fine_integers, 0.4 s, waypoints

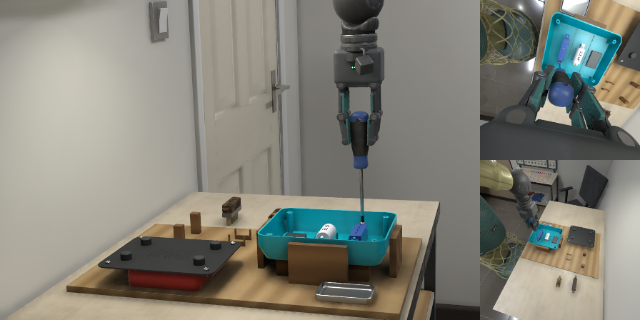R 538 -2 1096, -1 0 -100, 100 -7 -1, 31. Base. Camera 394 1362 1339, 25 -95 -20, -97 -25 -4
53785,-205,109602,-22895,-21438,45,3081,0,0,0

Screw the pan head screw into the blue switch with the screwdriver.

53871,-334,110669,-21562,-22906,-25,29,-7,11,0
